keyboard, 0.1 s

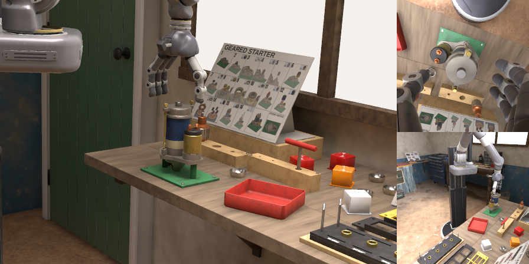R -44 333 1867, 0 100 0, -83 0 56, 119, tips 0 -75 176, 30 67 178, 0 67 178, -30 67 178. Base. Camera 1382, 1 23 97, 100 -5 0

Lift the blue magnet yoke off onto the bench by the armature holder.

> d2 f6 w1 e4 x16 thumb 0 2 -1 index 0 -4 0 middle 0 -5 0 ring 0 -4 0
